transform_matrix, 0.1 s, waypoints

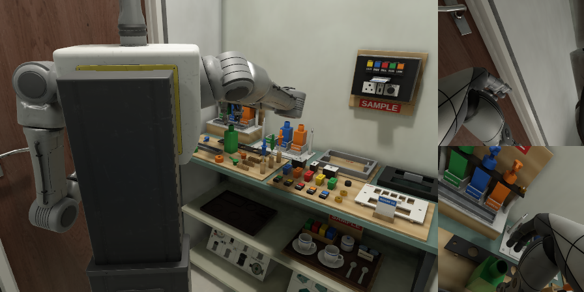R 645 -296 176, 0 0 -100, 63 -77 0, 61, tips 12 12 134, 26 90 135, 7 90 135, -11 43 71. L 204 318 441, -28 33 90, 0 -94 35, 104, tips 9 10 133, 25 -112 135, 6 -113 135, -11 -113 131. Base. Camera -701 -161 612, 92 -5 -39, -6 -100 0
right matrix: 0.773 0.635 0.002 0.645 0.635 -0.773 -0.002 -0.296 0.001 0.003 -1.000 0.176; gripper: 0.061; thumb: 0.012 0.012 0.134; index: 0.026 0.090 0.135; middle: 0.007 0.090 0.135; ring: -0.011 0.043 0.071
left matrix: -0.959 0.003 -0.284 0.204 -0.102 -0.937 0.334 0.318 -0.265 0.349 0.899 0.441; gripper: 0.104; thumb: 0.009 0.010 0.133; index: 0.025 -0.112 0.135; middle: 0.006 -0.113 0.135; ring: -0.011 -0.113 0.131
base: 0.000 0.000 0.000

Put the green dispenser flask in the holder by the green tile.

right matrix: 0.771 0.637 -0.001 0.645 0.637 -0.771 -0.001 -0.296 -0.001 0.000 -1.000 0.161; gripper: 0.062; ring: -0.011 0.043 0.070
left matrix: -0.959 0.003 -0.284 0.205 -0.102 -0.937 0.334 0.318 -0.265 0.349 0.899 0.441
